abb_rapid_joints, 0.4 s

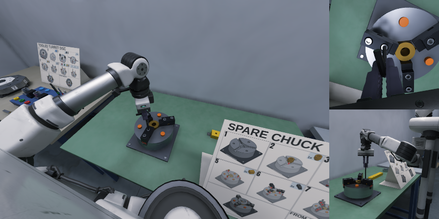R joints -104 104 68 123 65 100 29, 525 228 254, 0 0 -100, 80 60 0, 8. Torso joints 668. Base. Camera 247 29 614, 67 25 -70, 35 -94 0
MoveAbsJ [-103.7,104.3,67.7,122.8,65.5,99.9,29.1], vmax, fine, tool0;
g_MoveTo 7.7;
Set_torso [668.3];
Set_base [0.0,0.0,0.0];

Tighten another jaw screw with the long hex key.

MoveAbsJ [-102.8,104.0,67.8,122.3,66.0,100.3,83.3], vmax, fine, tool0;
g_MoveTo 0.0;
